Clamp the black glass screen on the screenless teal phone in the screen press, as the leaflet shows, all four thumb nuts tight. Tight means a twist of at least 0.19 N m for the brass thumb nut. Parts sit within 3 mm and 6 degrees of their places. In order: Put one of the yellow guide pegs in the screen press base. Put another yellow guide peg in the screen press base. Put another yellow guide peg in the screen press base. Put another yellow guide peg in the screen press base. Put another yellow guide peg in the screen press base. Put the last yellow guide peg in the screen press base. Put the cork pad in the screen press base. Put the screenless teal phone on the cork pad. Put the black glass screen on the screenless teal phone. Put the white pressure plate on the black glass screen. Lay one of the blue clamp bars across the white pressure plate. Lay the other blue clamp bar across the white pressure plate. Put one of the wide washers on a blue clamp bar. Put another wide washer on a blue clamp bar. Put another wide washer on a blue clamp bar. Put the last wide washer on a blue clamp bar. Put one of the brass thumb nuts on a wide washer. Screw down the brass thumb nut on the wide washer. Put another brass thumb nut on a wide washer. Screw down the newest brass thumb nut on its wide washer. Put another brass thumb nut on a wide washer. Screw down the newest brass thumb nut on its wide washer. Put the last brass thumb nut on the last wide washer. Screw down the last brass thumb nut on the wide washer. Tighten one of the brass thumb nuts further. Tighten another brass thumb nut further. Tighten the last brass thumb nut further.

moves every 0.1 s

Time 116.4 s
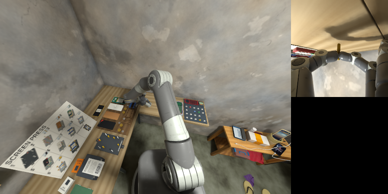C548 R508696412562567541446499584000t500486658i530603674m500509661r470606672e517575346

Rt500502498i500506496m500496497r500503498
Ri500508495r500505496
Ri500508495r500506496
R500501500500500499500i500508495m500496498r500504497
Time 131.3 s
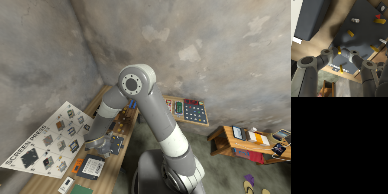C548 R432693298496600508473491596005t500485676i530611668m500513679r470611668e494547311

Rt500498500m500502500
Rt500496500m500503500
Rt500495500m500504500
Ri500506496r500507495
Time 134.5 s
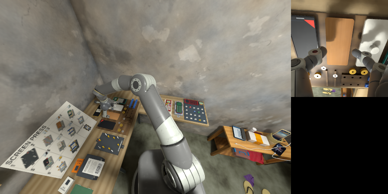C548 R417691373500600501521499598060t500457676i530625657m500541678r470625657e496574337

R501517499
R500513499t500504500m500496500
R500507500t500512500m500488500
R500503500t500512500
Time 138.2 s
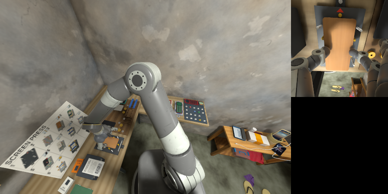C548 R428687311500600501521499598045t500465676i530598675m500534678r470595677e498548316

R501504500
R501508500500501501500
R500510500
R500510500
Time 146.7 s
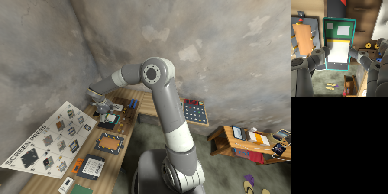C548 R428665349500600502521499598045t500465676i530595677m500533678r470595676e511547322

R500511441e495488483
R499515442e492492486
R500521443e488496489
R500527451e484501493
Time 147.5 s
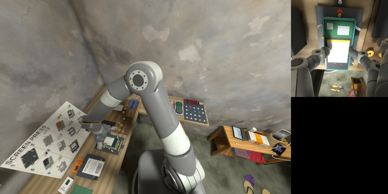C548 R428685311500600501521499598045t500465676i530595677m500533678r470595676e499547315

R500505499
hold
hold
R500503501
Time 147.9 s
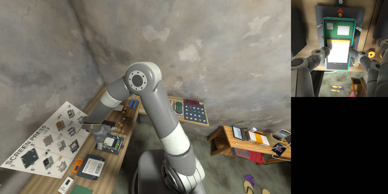C548 R428686310500600501521499598045t500465676i530595677m500533678r470595676e499548315

R501507501501501500500
R500509500
R500509499
R500509500
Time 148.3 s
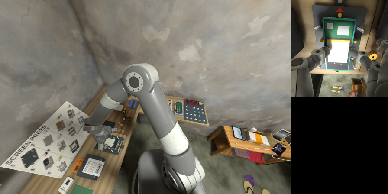C548 R428691311500600502522498598045t500465676i530595677m500533678r470595676e496549316

R500509500
R500509500
R500508500
hold
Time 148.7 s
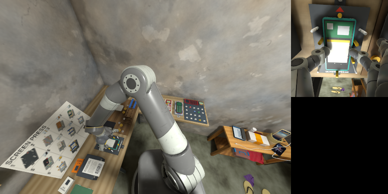C548 R428694311500600502522498598045t500465676i530595677m500533678r470595676e494552316

hold
R501500500
hold
Rm500479494
Rt500509498i500508496m500485496r500508496
Rt500500499i500520488m500497499r500517491
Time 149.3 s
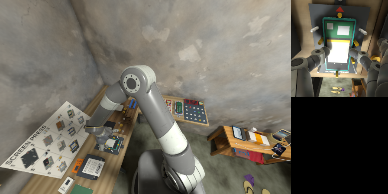C548 R428694311500600502522498598045t500465676i530598675m500533678r470598675e494552317

Rt500494500i500521487m500505500r500528482
Rt500493500i500516489m500507500
R500499500t500493500i500513490m500508500r500512491
Rt500494501i500509493m500504500r500505495
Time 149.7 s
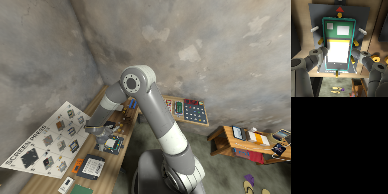C548 R428694311500600502522498598058t500459675i530620661m500540678r470622659e494551316

Rt500497501m500501500
R500500500t500500501i500503497
R500499500t500501500m500501500
R500491500
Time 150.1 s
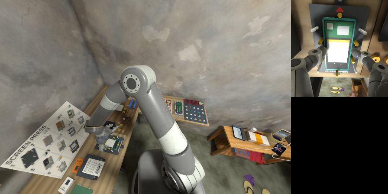C548 R428694311500600502522498598060t500457676i530624657m500540678r470624657e494551316

R500482501
R497477509
R492478520
R485483536e508507514
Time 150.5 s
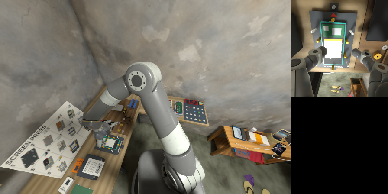C548 R426684317500600502522498598060t500457676i530624657m500541678r470624657e498548316

R480489548i500500501
R478497554499499500500
R478502553i500500501
R481508547
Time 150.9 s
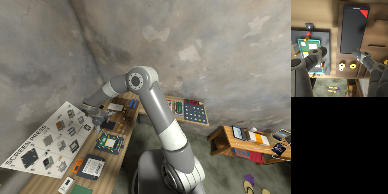C548 R416683340500600501521499598060t500458676i530625657m500541678r470624657e497557325

R485512539
R490514524i500501499
R494513512
R498508505
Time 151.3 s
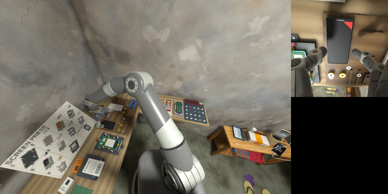C548 R412689350500600501521499598060t500458676i530623658m500541678r470625657e493566329

R500502501i500502498
hold
hold
R500508499
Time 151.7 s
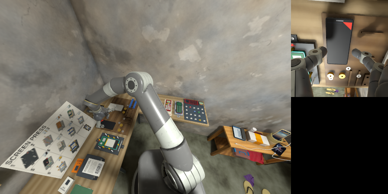C548 R412689350500600501521499598060t500458676i530623659m500541678r470625657e492566329

R501515499i500503497e498510506
R501516500
R500513500t500505500i500502498m500496500
R500507499t500512500m500488500
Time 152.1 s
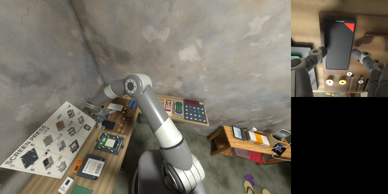C548 R412696349500600501521499598057t500459676i530622659m500539678r470625657e491570331

R500503500t500512500m500488500
Rt500503500m500498500
Rt500503499i500502498m500496499r500498502
Rt500507498i500498501m500489497r500495504
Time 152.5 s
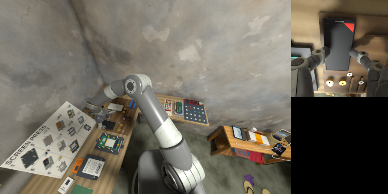C548 R412696350500600501521499598046t500465676i530621660m500534678r470624657e491570331

Rt500510497i500494505m500484495r500493506
Ri500493506r500492506
Ri500494504r500492506
Ri500495503r500492506
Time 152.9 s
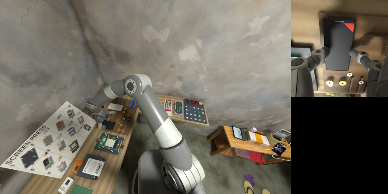C548 R412696350500600501521499598045t500465676i530611668m500534678r470615665e491570331

Ri500495503r500492505
Ri500493505r500492505
Ri500492505r500492505
R500498500i500495503r500492505
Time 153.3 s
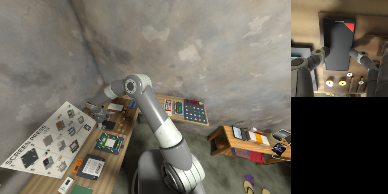C548 R412696350500600501521499598045t500465676i530604673m500533678r470605671e491570331

R500493500i500500499r500492504
R501485499i500499500r500491504
R502473497i500497501r500493503
R503462493i500494503
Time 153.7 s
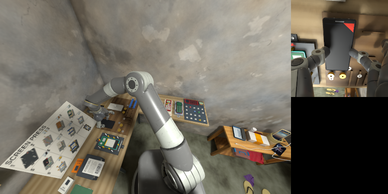C548 R412687349500600501521499598045t500465676i530601673m500534678r470596675e493566329

R508461480
R514467465i500495502
R518478455e516470481
R521489450e514475481
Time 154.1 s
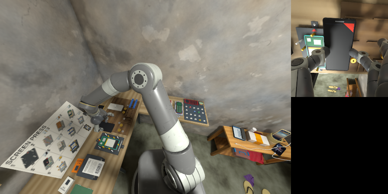C548 R419675333499600502521498598045t500465676i530595676m500533678r470595676e500552322

R521501449e508481482
R520511450
R516521460
R511526473
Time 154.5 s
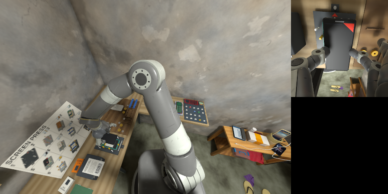C548 R427681314500600502521498598045t500465676i530595676m500533678r470595676e501545314

R506523485
R503516494
R502508498
hold
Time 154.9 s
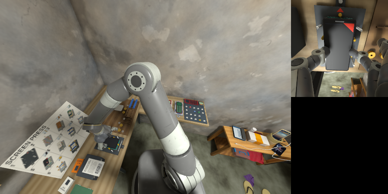C548 R428687311500600501521499598045t500465676i530595676m500533678r470595676e498548315

R500500500
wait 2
R500504500500501500500
R500508500
R500510500500500501500
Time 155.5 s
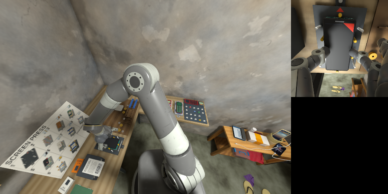C548 R428690310500600501522499598045t500465676i530595676m500533678r470595676e497549315

R500510501
R500509500
R500508500
R500505500
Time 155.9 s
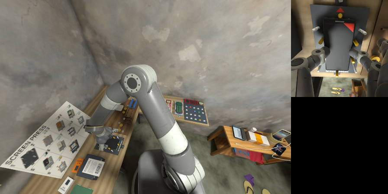C548 R428694311499600501522499598045t500465676i530595676m500533678r470595676e495551316

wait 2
Rm500485496
Rt500506498i500507497m500490497r500508497
R500500500t500499499i500520489m500499499r500516491
Rt500494500i500522486m500505500r500522487
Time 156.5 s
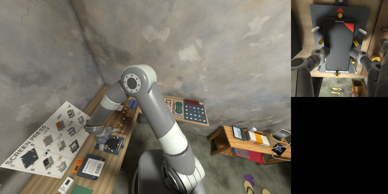C548 R428694311499600501522499598046t500464676i530603673m500533678r470602673e494551316

Rt500493500i500520486m500507500
Rt500493501i500513489r500513490
Rt500494500m500503500r500509492
hold
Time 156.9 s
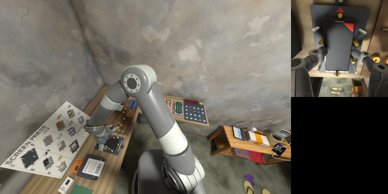C548 R428694311499600501522499598057t500459676i530622659m500539678r470619661e494551316

R500498500t500503500i500502499m500496500
R500491500t500511500m500489500r500502499
R500483503t500512500m500488500e511493500
R500478516t500511500m500495500
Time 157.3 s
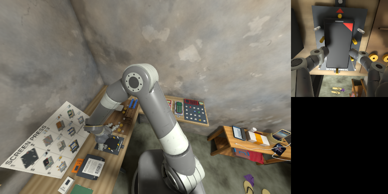C548 R428690311499600501522499598044t500464676i530625656m500531678r470625656e497549316

R499477531t500506499i500498502m500491498r500497503
R497481544500501499500t500503500i500499500m500497500r500499500
R496486554t500506499i500499501m500491498r500498501
R496491559t500514496i500497503m500481494r500495504e508513519
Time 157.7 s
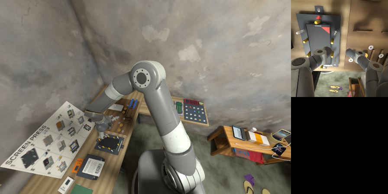C548 R427682326499600502522499597033t500470675i530623659m500526677r470623658e503549320

R496493560501501500500t500503499i500503498m500496499r500501499e506516520
R496495559t500497501i500503497m500507503r500503498
R496497559
R496500559501501499500
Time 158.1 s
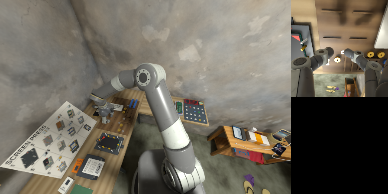C548 R425679353500600502523498597024t500474675i530623659m500521677r470625657e504557329

R496502559t500498501i500504497
R496503559502501500500e493528519
R496504558i500502498
R497507552i500501499
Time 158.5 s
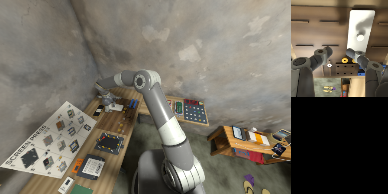C548 R423680379501600503525497597032t500471676i530624657m500526678r470625656e500570337

R497510543
R497511529502500500500
R498510517
R499505507
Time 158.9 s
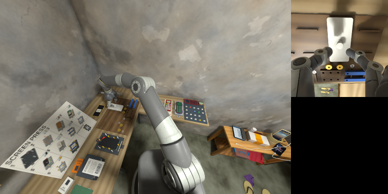C548 R421685397501600503525496597032t500471676i530625657m500526678r470625656e496581340

R500502501
hold
hold
R501508499
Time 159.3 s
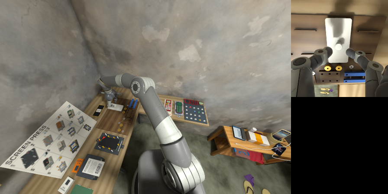C548 R421685397501600504525496597032t500471676i530625657m500526678r470625656e496581341

R501517499
R501519499
R500515499t500504500m500495500
R500508500t500512500m500487500
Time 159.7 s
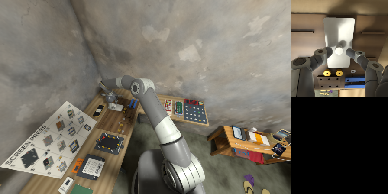C548 R422692397501600504525496597032t500471676i530625657m500526678r470625656e495584342

R500503500t500512500
Rt500502500m500497499
Rt500506497i500496504m500489495r500497502
R500502500t500512494i500493506m500478489r500494505
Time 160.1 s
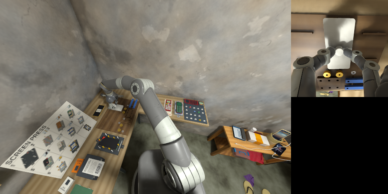C548 R422693397501600504525496597018t500478676i530625657m500519678r470624657e495584342

Rt500518492i500493506m500472486r500493506
Ri500492506m500473487r500492506
Rt500518493i500492506m500472488r500492506
Ri500492506r500492506
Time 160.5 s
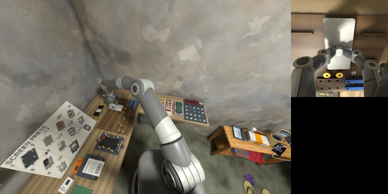C548 R422694397501600504525496597015t500479675i530615665m500517677r470615665e495585342

Ri500492505r500492505
R500499500i500492505m500473487r500492505
R500494500i500492505r500492505
R500485500i500492505r500492505e504494499
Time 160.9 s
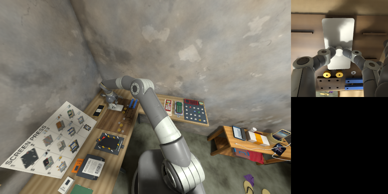C548 R422693397501600504525496597015t500479675i530606671m500517678r470607670e495584342

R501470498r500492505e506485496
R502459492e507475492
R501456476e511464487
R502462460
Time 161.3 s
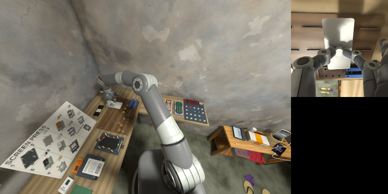C548 R422679394500600505525495597015t500479675i530600675m500517678r470599675e499573338

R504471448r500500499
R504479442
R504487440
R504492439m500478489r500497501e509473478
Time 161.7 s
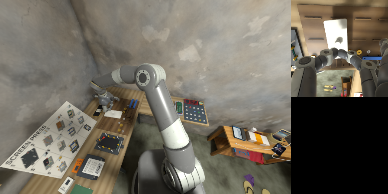C548 R424668371500600505525495597000t500486673i530600675m500504672r470598675e505555327

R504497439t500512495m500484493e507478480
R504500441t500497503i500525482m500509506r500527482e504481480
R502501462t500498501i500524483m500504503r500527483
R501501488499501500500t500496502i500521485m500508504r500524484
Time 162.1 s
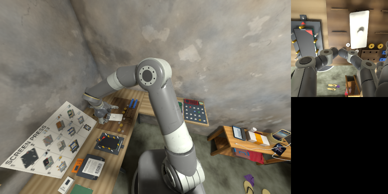C548 R425666345501600505525495597000t500485674i530611668m500507675r470609668e507546319

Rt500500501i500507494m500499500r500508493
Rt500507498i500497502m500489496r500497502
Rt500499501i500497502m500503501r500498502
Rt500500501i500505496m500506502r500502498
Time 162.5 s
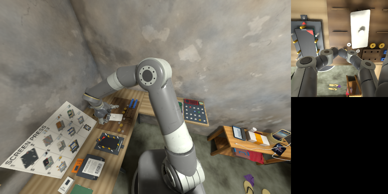C548 R426666344501600504526496597000t500486675i530617664m500506676r470621660e507546319

Ri500506495r500504497
R500502502t500494500m500509501
R500507508t500486500i500505496m500514500r500504496
R501513518t500487500m500513500r500502498
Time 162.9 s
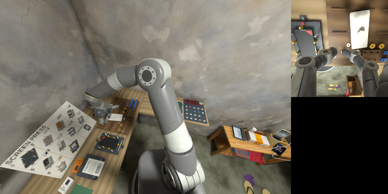C548 R426668346501600504526496597014t500480676i530622660m500518678r470624658e507548320

R501520532501500501500
R501525540r500503497
R501526539502499501500r500503497
R501525532
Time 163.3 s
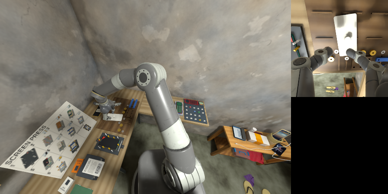C548 R426677359500600505525495597031t500472676i530625657m500526678r470623659e504556328

R501520520501500501500
R500514510
R500507504
hold
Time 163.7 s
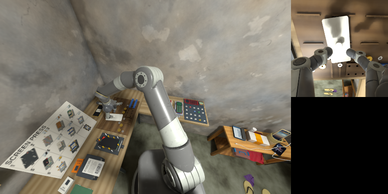C548 R426685367499600506525494597032t500471676i530625657m500527678r470622659e503561332

hold
R499509500499500499500e498509506
R499518500498500498500
R499520500
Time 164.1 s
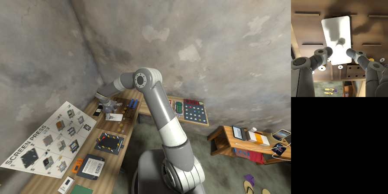C548 R426689367501600504525495597032t500471676i530625657m500527678r470622659e502565334

R499515500t500504500m500497500r500502498
R500508500t500512500m500489500
hold
R500501500t500507500m500493500
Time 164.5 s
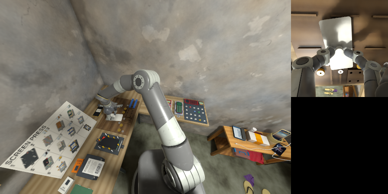C548 R425693367501600504525496597018t500479676i530625657m500520678r470622660e500567335

Rt500503498i500498502m500494497r500502498
R500501500t500510495i500495505m500482492r500499501
Rt500517492i500493506m500473487r500495504
R500501500i500492507r500492506
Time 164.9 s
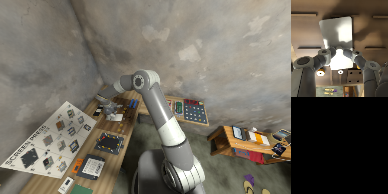C548 R425693367501600504525495597015t500480675i530621661m500518677r470619662e500567335

Rt500518493i500492506m500473488r500492506
Rt500517493i500492506r500492506
Ri500492506r500492505
R501499500i500492505
